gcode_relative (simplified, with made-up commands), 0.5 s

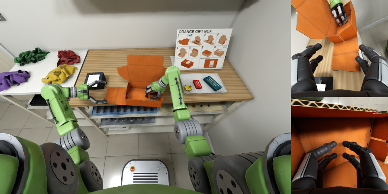R 567 -28 903, 4 47 -88, 7 88 47, 14, tips 19 -14 146, 18 15 146, -18 16 146, -18 -15 147. L 532 263 987, 34 -83 -45, -82 -2 -58, 97, tips 18 58 147, 18 -54 147, -18 -55 147, -18 55 147. Base. Head 0 56. Camera 102 2 1570, 56 0 -83, 0 -100 0

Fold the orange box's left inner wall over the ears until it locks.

T1 G91 G1 X0.0 Y0.0 Z0.0 A0.0 B0.0 C0.0 S27.6
T1 M100 (thumb) -0.6 -2.3 0.2
T1 M100 (ring) 0.0 -1.4 -0.3
T2 G91 G1 X47.4 Y-28.6 Z-10.4 A3.0 B26.2 C17.9 S60.3
T2 M100 (thumb) 0.0 -17.9 0.4
T2 M100 (index) 0.0 26.8 -2.9
T2 M100 (middle) 0.0 28.3 -2.9
T2 M100 (ring) 0.0 -26.8 -2.9
